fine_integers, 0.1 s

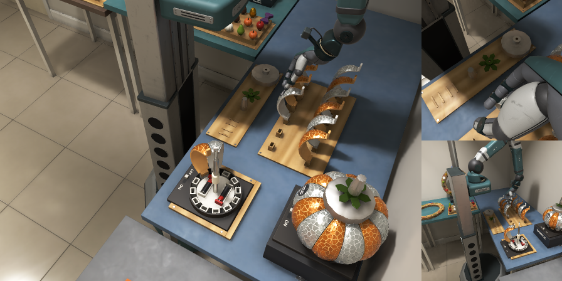R 322 -46 216, -31 -58 -75, -35 80 -48, 7, tips 15 31 124, 15 62 125, 6 44 74. Base. Camera 419 -863 978, -23 56 -79, 92 38 0
32194,-4580,21554,3465,-25826,7995,738,1549,3060,12400,1534,6215,12503,646,4381,7389,0,0,0

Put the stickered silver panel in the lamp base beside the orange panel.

33800,-2734,21456,9359,-26005,6889,744,1548,3007,12406,1510,6199,12500,627,4385,7380,0,0,0
